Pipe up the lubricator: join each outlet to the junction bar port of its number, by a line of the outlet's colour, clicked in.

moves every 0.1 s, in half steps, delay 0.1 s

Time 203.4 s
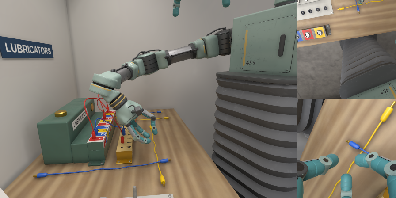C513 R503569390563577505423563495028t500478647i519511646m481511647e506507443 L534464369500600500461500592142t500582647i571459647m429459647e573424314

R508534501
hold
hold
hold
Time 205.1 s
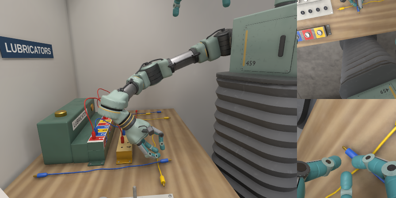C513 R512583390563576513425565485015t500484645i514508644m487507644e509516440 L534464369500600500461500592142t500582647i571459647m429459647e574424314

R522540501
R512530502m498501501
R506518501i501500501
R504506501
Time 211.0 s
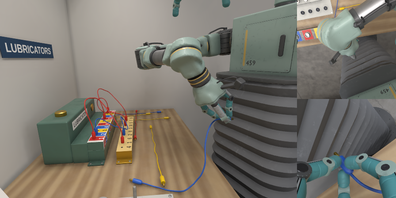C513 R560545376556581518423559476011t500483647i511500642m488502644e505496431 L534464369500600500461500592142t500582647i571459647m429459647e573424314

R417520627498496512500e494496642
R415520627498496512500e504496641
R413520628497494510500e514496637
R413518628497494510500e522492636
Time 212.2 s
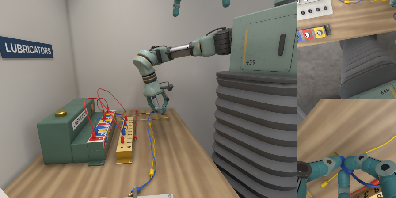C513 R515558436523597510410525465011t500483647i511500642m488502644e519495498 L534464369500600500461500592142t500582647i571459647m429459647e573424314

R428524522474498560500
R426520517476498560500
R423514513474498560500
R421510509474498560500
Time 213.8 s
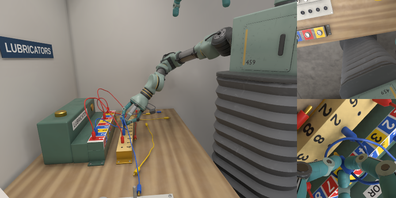C513 R475569442435571474435430472011t500483647i511500642m488502644e541504518 L534464369500600500461500592142t500582647i571459647m429459647e573424314

R508508497498500498500
R514518496
R512522496498500498500
R504516497
R496510499
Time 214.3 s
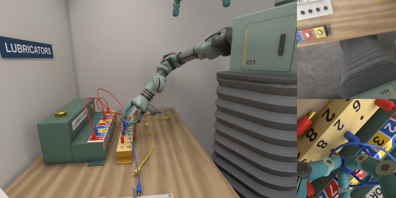C513 R476572442435571473434430473011t500483647i511500642m488502644e541506518 L534464369500600500461500592142t500582647i571459647m429459647e573424314

R496508501
R500506500
R502504500
hold
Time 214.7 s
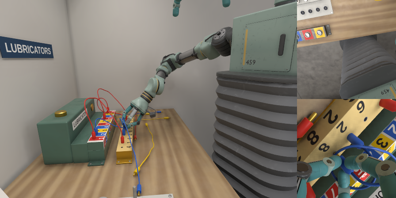C513 R475574442435571473434430473011t500483647i511500642m488502644e541506517 L534464369500600500461500592142t500582647i571459647m429459647e573424314

hold
R504498499
hold
hold
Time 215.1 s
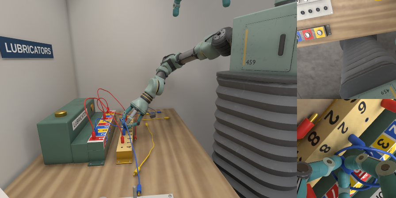C513 R475574442435571473434430473011t500483647i511500642m488503644e540507517 L534464369500600500461500592142t500582647i571459647m429459647e573424314

hold
R504500499
R504504499
R504508499
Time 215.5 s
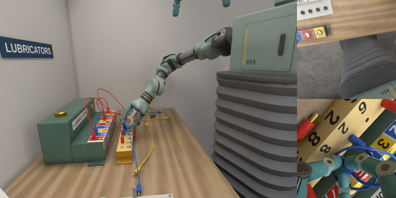C513 R475575442435571473434430473010t500484647i511499642m488503644e541507517 L534464369500600500461500592142t500582647i571459647m429459647e573424314

R504510499
R504510499
R502510500500500498500
hold
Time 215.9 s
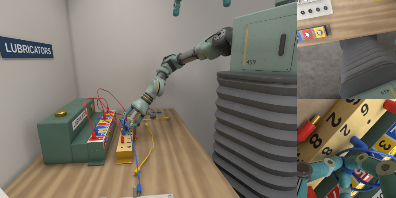C513 R475576442435571473435429473010t500485646i511500642m488504644e541507517 L534464369500600500461500592142t500582647i571459647m429459647e573424314

Rt500496501
R502504500t500494501
Rt500493501
Rt500498500
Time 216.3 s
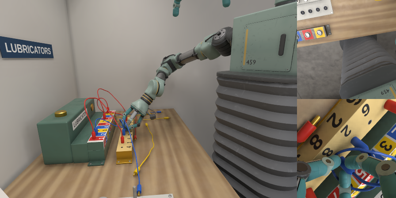C513 R475576442435571472434430473012t500481647i511500642m488504644e541508517 L534464369500600500461500592142t500582647i571459647m429459647e573424314

Ri505508504m498504501
R502500500503500493500i510510505m493508502
R500496498506500487500i511512505m492508502
R495490497511500476500t500497501i507510503m493506502
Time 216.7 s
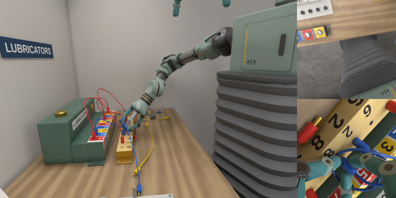C513 R475577442437572473433431472019t500482646i517507646m485509646e541508517 L534464369500600500461500592142t500582647i571459647m429459647e573424314

R497490496517500467500t500497501i500503500
R495488497522500454500t500497501i497499499m498502501
R495486495525500446500i496498499m499500501
R493484495526500442500i497498499
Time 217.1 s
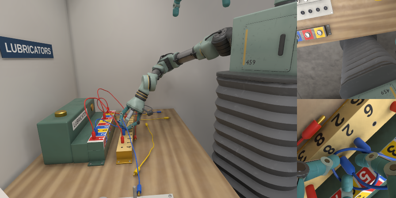C513 R474576442453586480421449467028t500480647i519511647m480512647e536506513 L534464369500600500461500592142t500582647i571459647m429459647e573424314

R493484493528500439500m501499500
R491480493530500439500i497499500m502499500
R491478493528500441500t500501500m502498499
R493480495520500459500m502498499
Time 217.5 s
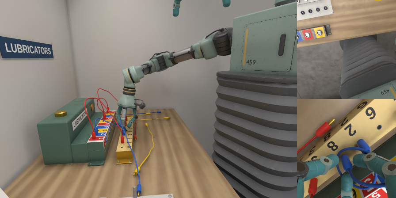C513 R474574441486599494409484462026t500479647i518509647m481512647e525504503 L534464369500600500461500592142t500582647i571459647m429459647e573424314

hold
Ri499503500
hold
Ri500504500
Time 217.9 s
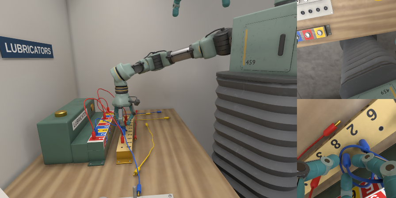C513 R473572441500600500408500461023t500480647i516508647m482510647e519502495 L534464369500600500461500592142t500582647i571459647m429459647e573424314

R502498498
Ri500504500
hold
hold
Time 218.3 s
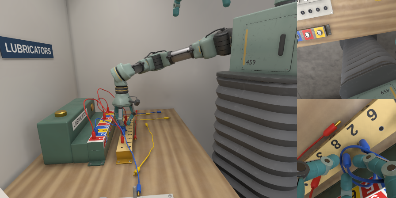C513 R473572441500600500408500461024t500480647i517509646m482510647e518502494 L534464369500600500461500592142t500582647i571459647m429459647e573424314

hold
hold
R504494501t500506500i496499501m504498500
R504492501
Rt500506499i496498500m504498500
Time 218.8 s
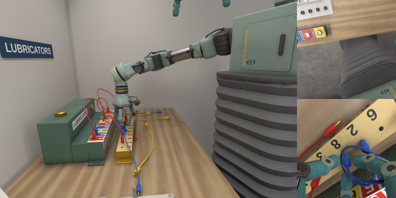C513 R473572441499600500408500461018t500484647i515509647m485509647e519502495 L534464369500600500461500592142t500582647i571459647m429459647e573424314

Rt500506500i495497500m505497500
Rt500505500i495497500
Rt500505500i494497500m505497500
Rt500506500i494497499m505497500
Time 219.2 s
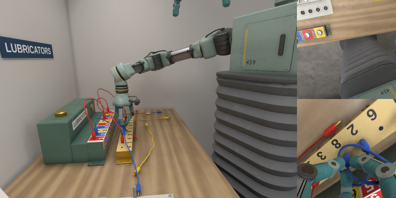C513 R473572441500600500408500461008t500490647i511506648m489506647e519502495 L534464369500600500461500592142t500582647i571459647m429459647e573424314

Rt500506500i493497499m505497500
R502498502t500502499i496498498m502499499
R503502504t500508496i489493494m510494495
R503510506i488493494
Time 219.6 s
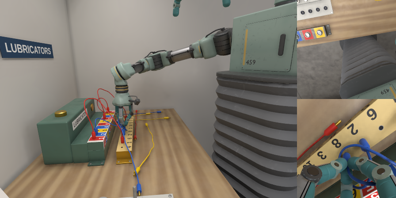C513 R473572441499600500408499461003t500492648i509505648m491505648e519502495 L534464369500600500461500592142t500582647i571459647m429459647e573424314

R505518503m510494495
R504526501
R506532501t500508496i489494494
R504536501
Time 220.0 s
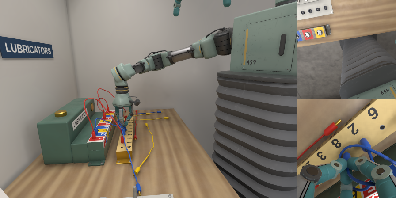C513 R473573442499600499408499461001t500493647i508504648m492505647e519503495 L535464369500600500461500592142t500582647i571459647m429459647e573424314

R504540501
hold
hold
R503520504
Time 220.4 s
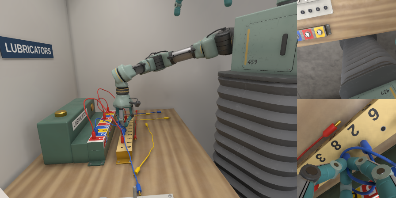C513 R474574441498600499408498461001t500492647i508504647m492504647e519504494 L535464369500600500461500592142t500582647i571459647m429459647e573424314

R503508504
R503502504
R503496504
R505496503
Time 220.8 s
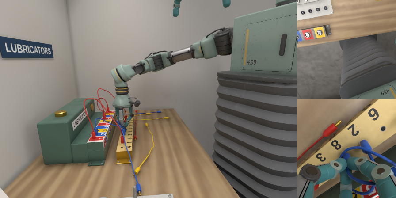C513 R473573441499600500408499461001t500492647i508504648m492504647e519503495 L534464369500600500461500592142t500582647i571459647m429459647e573424314

R505496503
hold
hold
hold
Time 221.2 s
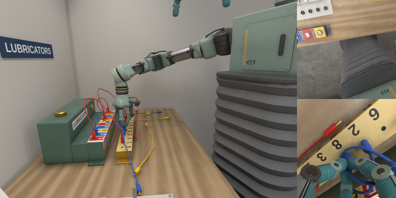C513 R474573442500600500408500461001t500493647i508504648m492505648e519503495 L534464369500600500461500592142t500582647i571459647m429459647e573424314

Ri489494494m509495495
Rt500503498i494497496m504498497
Rt500493499i504503498m496503498
Rt500486499i510506498m490506499
Rt500486500i510506499m489506500
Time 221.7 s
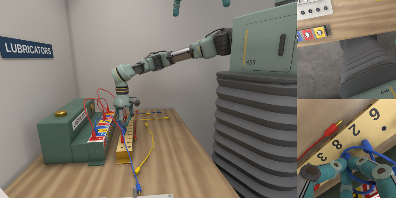C513 R474573442500600500408500461006t500489646i510506647m491506646e519503495 L534464369500600500461500592142t500582647i571459647m429459647e573424314

Ri510506500
Rt500497500i508505500
Ri506504501
Rm499500500
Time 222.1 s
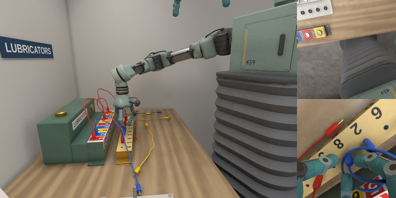C513 R474574442500600500408500461028t500478647i519511645m481511647e519503495 L534464369500600500461500592142t500582647i571459647m429459647e573424314

R501494496
R503488495
R508472497500502498500
R518450495500506498500
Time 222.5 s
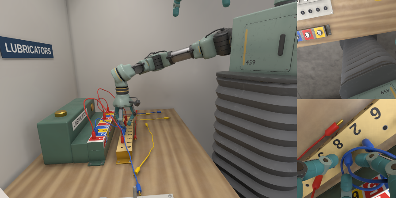C513 R474572442500600500408500461029t500478646i520511646m481511646e519502495 L534464369500600500461500592142t500582647i571459647m429459647e573424314

R541432492503518492500i502502501
R567422486504534487500i499500501
R590426479506548483500i497499500
R599436472504558483500i497498500
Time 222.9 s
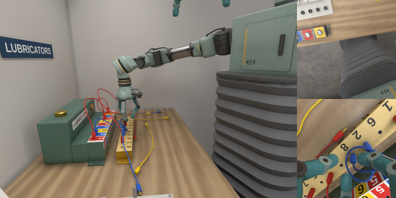C513 R481562440504600501404504473030t500478646i522513647m481511646e519497497 L534464369500600500461500592142t500582647i571459647m429459647e573424314

R592450452502562484500
R575462433500566486500
R552476410500566488500
R530486401500566488500
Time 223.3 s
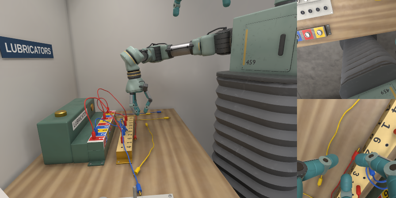C513 R496554430514599498402514513028t500478646i519511647m481511646e516491495 L534464369500600500461500592142t500582647i571459647m429459647e573424314

R511494397498566488500
R502498399496566488500
R494502402492564487500
R490506404490562485500
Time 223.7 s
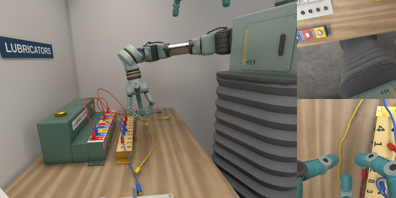C513 R497554414518598491413520545028t500478646i519511647m481511646e512490486 L534464369500600500461500592142t500582647i571459647m429459647e573424314

R489508407486562484500
R489512409483560480500
R489516411477558479500
R490522415473554478500
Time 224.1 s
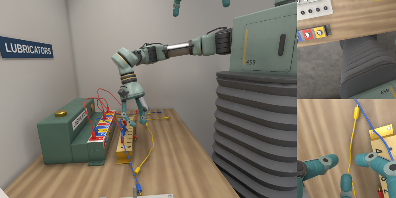C513 R494556396523594474440535572028t500478646i519511647m481511646e508494476 L534464369500600500461500592142t500582647i571459647m429459647e573424314

R491528421467552479500
R491538424463550479500
R496550432459546482500
R497560440455544484500
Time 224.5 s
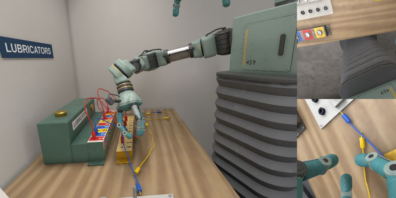C513 R491561384523585452465553577028t500478646i519511647m481511646e509501475 L534464369500600500461500592142t500582647i571459647m429459647e573424314

R501566453458538488500
R503570467462534489500
R505564479471524494500
R508554485481516497500
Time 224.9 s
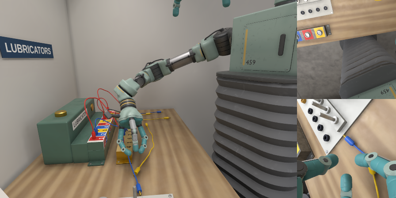C513 R491573375515568428487574566028t500478646i519511647m481511646e516518478 L534464369500600500461500592142t500582647i571459647m429459647e573424314

R506532489490508499500
R505516493
hold
hold
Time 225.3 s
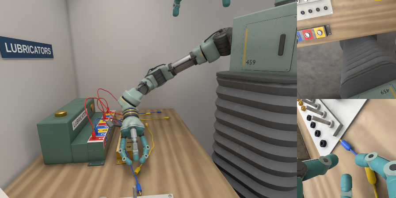C513 R491578373512564424490577563028t500478646i519511647m481511646e518523477 L534464369500600500461500592142t500582647i571459647m429459647e573424314

hold
R506502483500498500500t500503500i497499500m502499500
R509508462500496500500t500507498i490495496m509495497
R513518437500492500500t500502500i498499500m502499500
R514526429500490500500t500507497i490494495m510495495
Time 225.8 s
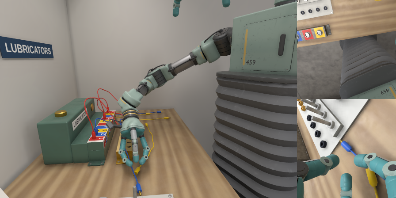C513 R491579370513564424489577563018t500482646i514509645m485508645e517524473 L534464369500600500461500592142t500582647i571459647m429459647e573424314

R515536435t500498501i503501501m497502501
R513542452500494502500
R510538472m495503503
R506530487
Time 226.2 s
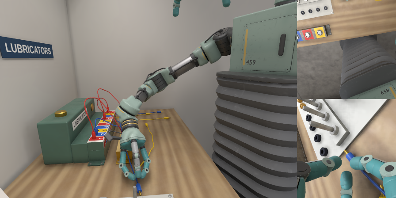C513 R493584360517564425486577563018t500482646i514508645m485509645e517528464 L534464369500600500461500592142t500582647i571459647m429459647e573424314

R503518495
hold
hold
Ri501501501
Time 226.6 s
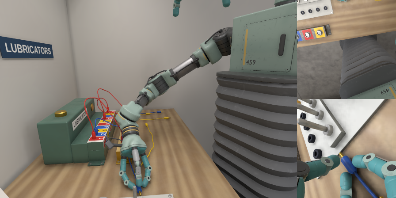C513 R493589359517564425486577562022t500481646i516509646m483509646e518531461 L534464369500600500461500592142t500582647i571459647m429459647e573424314

hold
Rt500502500i491495500m509496500
Ri481490489m517491492
hold
Ri485495489m513495492
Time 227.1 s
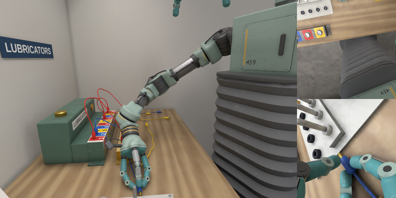C513 R493589359517564425485577563014t500482646i512505646m487505647e518531461 L534464369500600500461500592142t500582647i571459647m429459647e573424314

Ri488500493m514500494
Ri489501495
hold
Rm513498493
